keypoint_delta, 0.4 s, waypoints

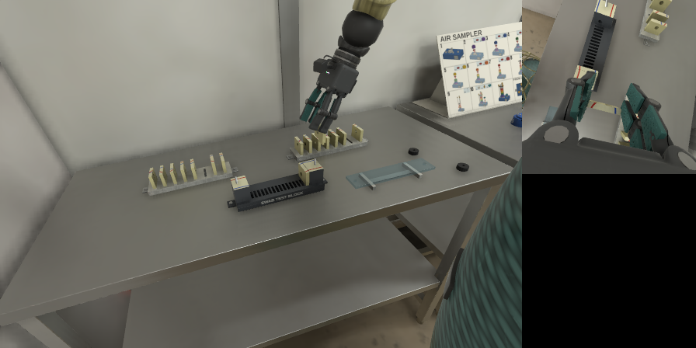R 115 291 646, -46 88 -12, -26 0 97, 51. Base. Camera 457, -5 57 82, 100 10 0

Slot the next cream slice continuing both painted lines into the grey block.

R438514429497498508502499489 B500500500
